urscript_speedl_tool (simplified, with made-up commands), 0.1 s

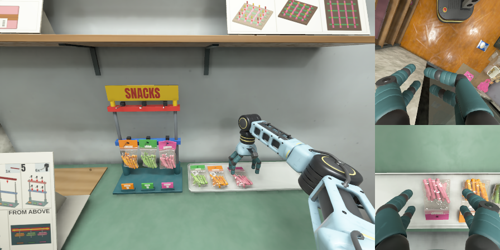R 253 466 554, 0 99 -11, -100 0 -4, 92, tips 18 -54 131, 19 54 132, -19 54 131, -19 -54 131. L -571 340 -179, 6 100 -7, 55 -10 -83, 18, tips 19 -15 116, 19 -49 131, -19 -43 131, -19 -7 118. Base. Head -34 24. Camera 548, 0 41 91, 100 0 0

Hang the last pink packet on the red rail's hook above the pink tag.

right: speedl(in_tool([-0.012, -0.007, 0.125, 0.00, 0.00, 0.00]), a=5)
right: rq_move(44)
right: set_thumb([0.000, 0.000, 0.000])
right: set_index([0.000, 0.000, 0.000])
right: set_middle([0.000, 0.000, 0.000])
right: set_ring([0.000, 0.000, 0.000])
left: speedl(in_tool([0.000, 0.000, 0.000, 0.00, 0.00, 0.00]), a=5)
left: rq_move(214)
left: set_thumb([0.000, 0.000, 0.000])
left: set_index([0.000, 0.000, 0.000])
left: set_middle([0.000, 0.000, 0.000])
left: set_ring([0.000, 0.000, 0.000])
set_base([0.000, 0.000, 0.00])
set_head([0.00, 0.00])
